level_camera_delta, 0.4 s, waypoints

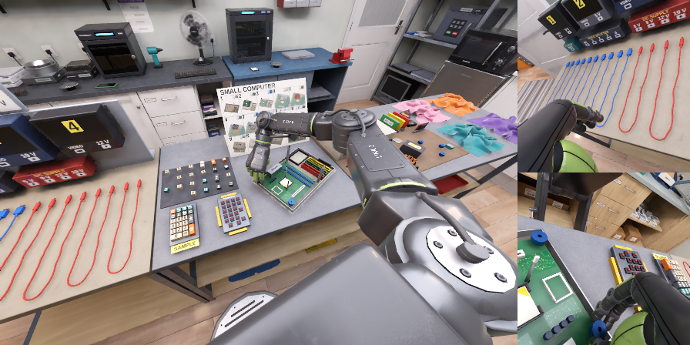R 12 533 447, 1 100 0, -33 0 -94, 12, tips 14 30 124, 24 58 126, 6 56 125, -10 40 59, -21 41 53. L -567 351 -12, 1 100 0, 89 -1 -46, 96, tips 15 12 123, 21 -106 124, 4 -106 125, -13 -107 122, -28 -104 102. Base. Head -28 48. Camera 570, 0 74 67, 100 0 0

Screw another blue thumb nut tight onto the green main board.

R501500501500585500488t503515495i498491496m500493497r499502497l500501499 L500500500500500500500 B500500500
